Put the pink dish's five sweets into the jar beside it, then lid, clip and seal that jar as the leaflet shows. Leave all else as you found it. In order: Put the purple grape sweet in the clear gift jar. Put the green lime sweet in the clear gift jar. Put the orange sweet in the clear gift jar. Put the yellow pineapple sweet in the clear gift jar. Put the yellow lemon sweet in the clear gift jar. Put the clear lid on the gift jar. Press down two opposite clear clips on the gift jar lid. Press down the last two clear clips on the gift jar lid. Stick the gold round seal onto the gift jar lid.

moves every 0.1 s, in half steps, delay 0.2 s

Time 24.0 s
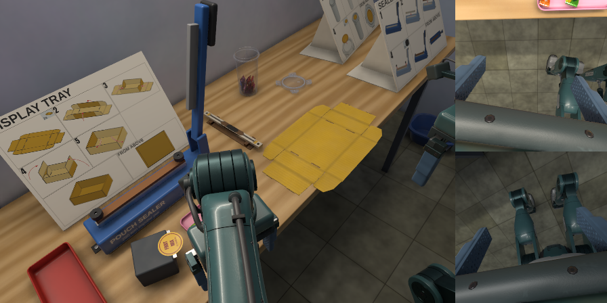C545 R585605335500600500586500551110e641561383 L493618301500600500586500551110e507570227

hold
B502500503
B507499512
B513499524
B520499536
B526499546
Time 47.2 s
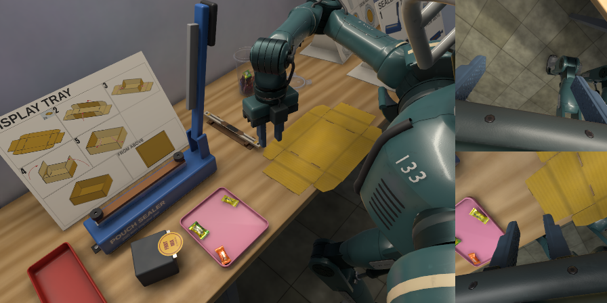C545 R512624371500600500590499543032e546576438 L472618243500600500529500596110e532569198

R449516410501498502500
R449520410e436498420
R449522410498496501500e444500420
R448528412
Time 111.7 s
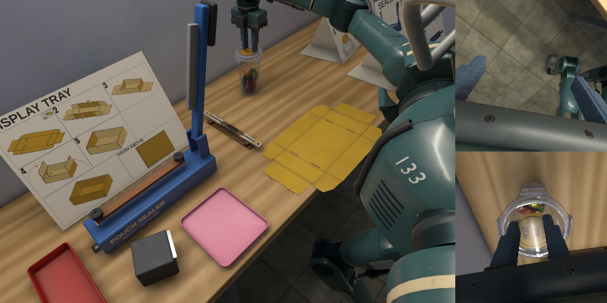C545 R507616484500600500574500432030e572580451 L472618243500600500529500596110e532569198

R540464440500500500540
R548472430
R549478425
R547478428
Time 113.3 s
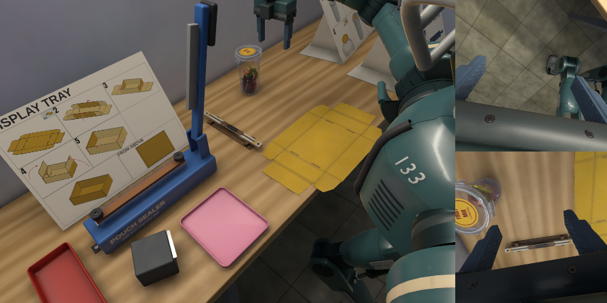C545 R524603459500600500574500432081e592580454 L472618243500600500529500596110e532569198

hold
hold
hold
hold
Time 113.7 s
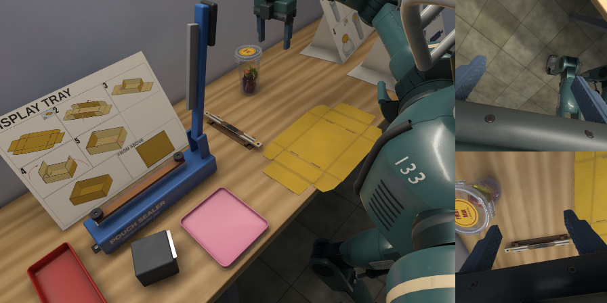C545 R524603459500600500574500432081e592580454 L472618243500600500529500596110e532569198

done
